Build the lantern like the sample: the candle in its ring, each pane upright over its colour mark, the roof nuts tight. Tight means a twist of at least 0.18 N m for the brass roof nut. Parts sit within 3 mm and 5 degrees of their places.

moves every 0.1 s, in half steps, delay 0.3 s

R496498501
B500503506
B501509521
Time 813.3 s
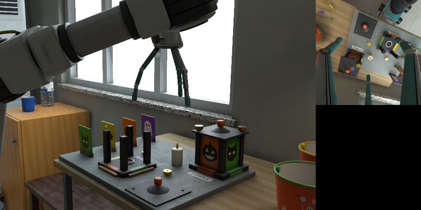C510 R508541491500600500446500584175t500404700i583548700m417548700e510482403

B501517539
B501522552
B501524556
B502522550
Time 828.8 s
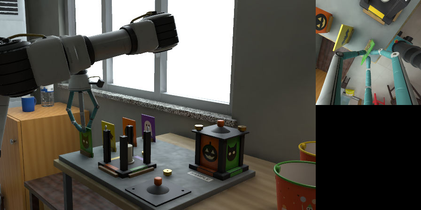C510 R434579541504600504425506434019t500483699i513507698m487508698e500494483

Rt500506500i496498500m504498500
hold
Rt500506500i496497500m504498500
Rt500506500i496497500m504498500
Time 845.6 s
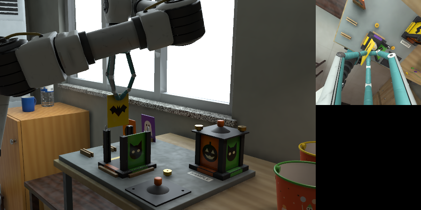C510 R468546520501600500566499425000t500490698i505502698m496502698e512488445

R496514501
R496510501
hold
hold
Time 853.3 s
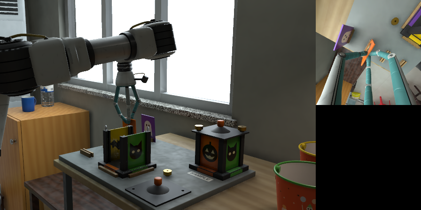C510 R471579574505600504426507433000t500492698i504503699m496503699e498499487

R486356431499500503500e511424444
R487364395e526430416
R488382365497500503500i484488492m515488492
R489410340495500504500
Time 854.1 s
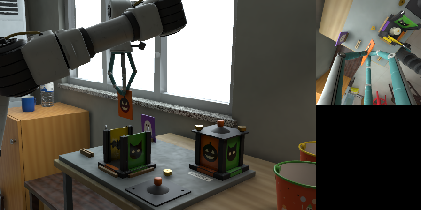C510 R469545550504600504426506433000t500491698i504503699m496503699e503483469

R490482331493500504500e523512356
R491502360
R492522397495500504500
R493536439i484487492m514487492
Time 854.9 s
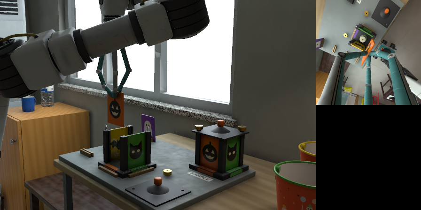C510 R467542505500600500426500433000t500491699i504503699m496503699e511484431

hold
hold
hold
Ri485487492
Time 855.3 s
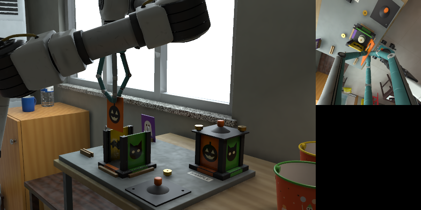C510 R467545504500600500426500433000t500491699i504503699m496503698e512486430

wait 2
R496502499
R496506499
R496510499
R498510501
R498512501i486487492m513487493
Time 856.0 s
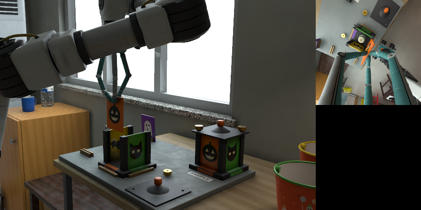C510 R467545504500600500426500433000t500491699i504502699m496503698e512486430

R498512501
R496514499
R496514499
hold
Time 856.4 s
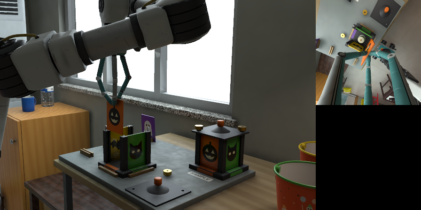C510 R467547504500600500426500433000t500491699i504502699m496502698e512487430

hold
R498500501
hold
hold
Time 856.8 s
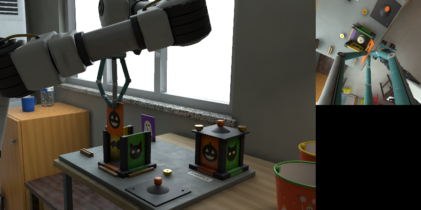C510 R466550504500600500426500433000t500491699i505502699m496502698e513488430

R496510501
R496524499
R496550499
R496570499
R496586499e509538495
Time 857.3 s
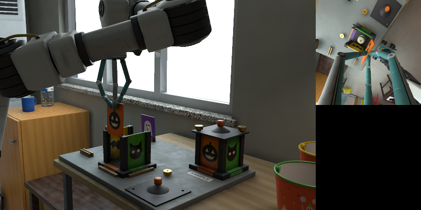C510 R467550504500600500426500433000t500491699i505502699m496502698e513489430

R496590501e508538498
R496586499e508536498
R496576499e507536496
R496558499i487486492m512487493e505530496
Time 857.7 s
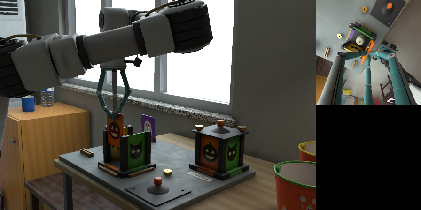C510 R466560504500600499426500433000t500491699i505502699m496502698e514493430

R497538499e503520495
hold
hold
hold
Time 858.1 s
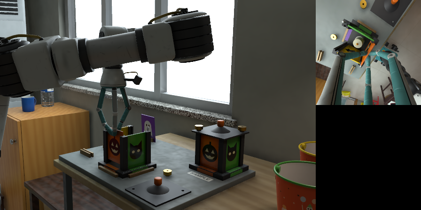C510 R466573504500600499426499433000t500491699i505502699m496502698e515498431

hold
Rt500508497i493493497m506493497
Rt500501500i500500501m500500501
Rt500499500i501500500m499500500
Rt500499500i501500500m499501500
Rt500498500i502500499m498500499
Rt500498500i503501500m497501500
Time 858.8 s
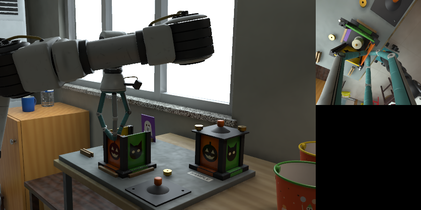C510 R466575504500600500426500433003t500489699i505503700m495503699e515499431

Rt500492500i510505500m490505500
Rt500494500i511506500
R496498501t500497500i507504500
hold
R496492501i499500500
R496480501
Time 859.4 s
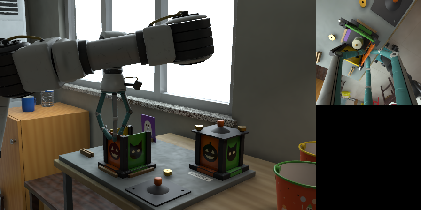C510 R466575504500600499426500433021t500482699i514508699m486508699e515499431

R498462501
R499444503m500500501
R502438520
R509442548
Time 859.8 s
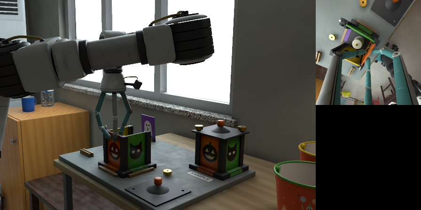C510 R466575504500600500426500433024t500482699i516509699m484509699e515499431

R519456584501500497500
R528472621e491484589
R536486646e485484605
R539498662503500497500e481492617
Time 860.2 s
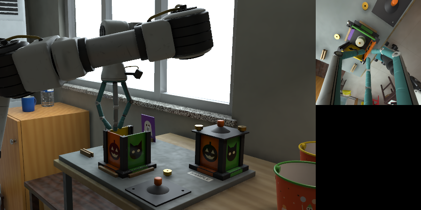C510 R467566506500600500426500433024t500482699i516509699m484509700e515495432

R541506667
R544508671505500496500
R544510671505500496500
R544510669504500494500
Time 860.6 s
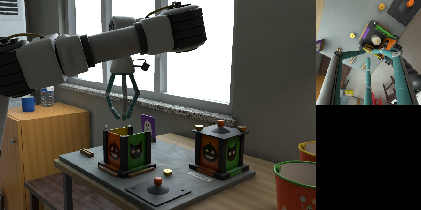C510 R473563527501600500426500433024t500482699i516509699m484509700e512492449

R542512669504500494500
R541512667506500494500
R540512657
R536510638
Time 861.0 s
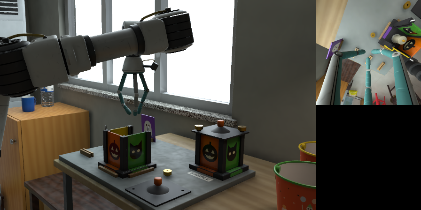C510 R480565554502600501426502433024t500482699i516509699m484509700e507494469

R528510608505500496500
R518510576
R511512547
R505518523
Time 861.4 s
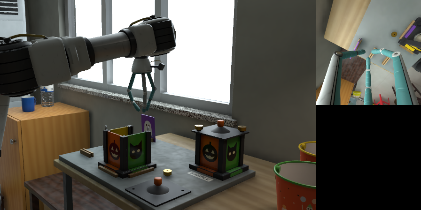C510 R487567579503600502426504433024t500482699i516509699m484509700e496497489

R503518510
hold
hold
hold
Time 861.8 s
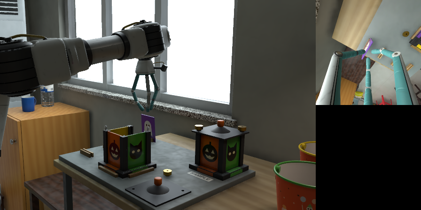C510 R490569589504600503426505433024t500482699i516509699m484509700e490500497

hold
R496514501
R497530503502500499500
R497544503
